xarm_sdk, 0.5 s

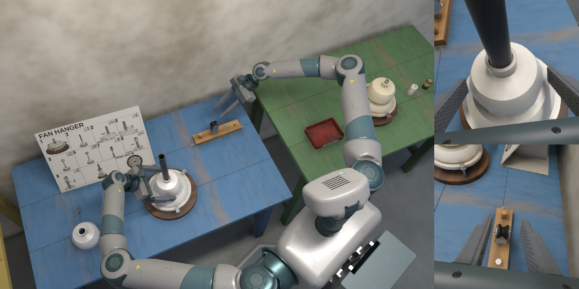R 708 -233 188, 24 67 -71, 94 -35 0, 45. L 632 145 116, -25 -66 -71, -94 35 0, 128. Base. Camera 31 469 1655, 34 -34 -88, -69 -72 2
right.set_servo_cartesian([707.6, -232.5, 188.3, -179.7, -45.2, 69.5])
right.set_gripper_position(302)
left.set_servo_cartesian([631.6, 144.6, 116.5, -179.9, -45.1, -110.4])
left.set_gripper_position(848)
base.move(0.0, 0.0, 0.0)

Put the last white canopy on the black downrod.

right.set_servo_cartesian([707.4, -232.4, 188.5, -179.7, -45.2, 69.6])
left.set_servo_cartesian([656.6, 228.7, 154.6, -179.1, -45.2, -107.9])
base.move(0.0, -0.1, 0.0)
